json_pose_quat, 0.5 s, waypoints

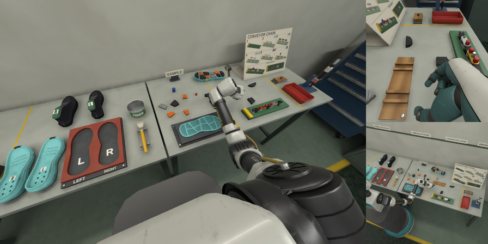R 534 -531 74, 55 -17 -82, -29 -96 0, 25, tips 15 20 124, 15 75 125, 6 44 74, -10 40 66, -22 39 59. Base. Camera 83 -31 601, 53 -21 -82, -35 -94 1
{"arm": {"position": [0.534, -0.531, 0.074], "rotation": [0.045, 0.944, -0.137, 0.298], "gripper": 0.025, "thumb": [0.015, 0.020, 0.124], "index": [0.015, 0.075, 0.125], "middle": [0.006, 0.044, 0.074], "ring": [-0.010, 0.040, 0.066], "little": [-0.022, 0.039, 0.059]}, "base": [0.000, 0.000, 0.000]}

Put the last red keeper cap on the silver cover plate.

{"arm": {"position": [0.608, -0.424, 0.071], "rotation": [-0.004, 0.954, 0.006, 0.300], "index": [0.015, 0.074, 0.125], "middle": [0.007, 0.043, 0.073], "little": [-0.021, 0.039, 0.059]}}
